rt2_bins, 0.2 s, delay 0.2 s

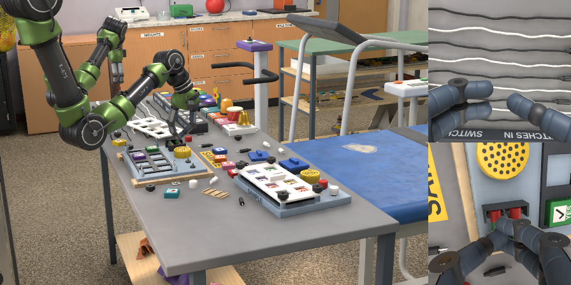R 479 -26 863, -21 0 -98, -98 -3 21, 0, tips 0 0 143, 12 4 146, -12 4 146. L 378 548 931, 0 0 -100, 4 100 0, 13, tips 0 15 129, 12 -14 130, -12 -14 131. Base. Camera 69 -1721 1387, 28 91 -30, 95 -30 -3

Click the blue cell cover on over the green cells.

0 164 108 127 128 118 119 199 128 127 128 128 128 128 128 129 128 128 128 128 128 128 128 230 128 128 128 128 128 128 128 128 128 128 128 128
